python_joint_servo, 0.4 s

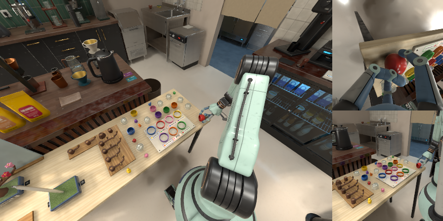R joints 59 54 93 38 54 -153, 304 -353 23, 21 44 -87, 38 78 49, 53, tips 0 28 102, 32 18 151, -33 19 151. Torso joints 289. Base. Camera 35 169 754, 52 -34 -78, -54 -84 0
arm.servo_j([1.023, 0.943, 1.626, 0.671, 0.943, -2.670])
arm.gripper.move(0.053)
arm.move_thumb(0.000, 0.028, 0.102)
arm.move_index(0.032, 0.018, 0.151)
arm.move_middle(-0.033, 0.019, 0.151)
torso.move(0.289)
base.move(0.000, 0.000, 0.000)

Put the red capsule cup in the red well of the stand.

arm.servo_j([1.005, 0.921, 1.614, 0.606, 0.956, -2.590])
arm.gripper.move(0.037)
arm.move_index(0.027, 0.017, 0.152)
arm.move_middle(-0.028, 0.018, 0.152)
